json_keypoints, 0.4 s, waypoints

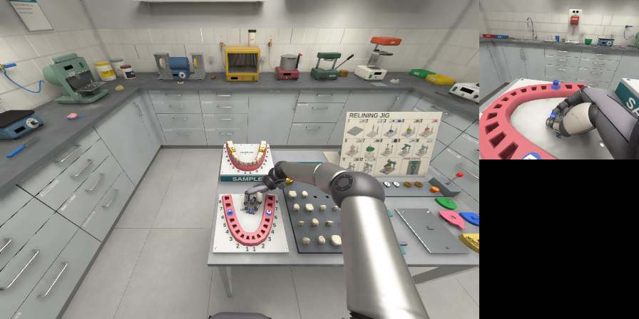R 458 -36 7, -69 15 -71, 22 98 0, 2, tips 14 29 104, 13 50 106, 6 37 58, -8 34 51. Base. Camera 135 0 566, 74 1 -67, 2 -100 0
{"arm": {"points": [541.1, -54.6, 91.7, 455.8, -47.1, 6.9, 460.6, -25.4, 6.9], "thumb": [13.6, 28.6, 104.3], "index": [13.4, 50.2, 105.5], "middle": [5.7, 36.8, 57.6], "ring": [-8.3, 33.8, 51.5]}, "base": [0.0, 0.0, 0.000]}

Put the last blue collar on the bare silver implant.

{"arm": {"points": [528.1, -51.9, 120.4, 455.9, -49.4, 24.1, 459.3, -29.7, 24.1], "thumb": [13.4, 34.5, 102.7], "index": [14.1, 44.3, 103.9], "middle": [5.6, 36.7, 57.8], "ring": [-8.3, 33.8, 52.0]}}
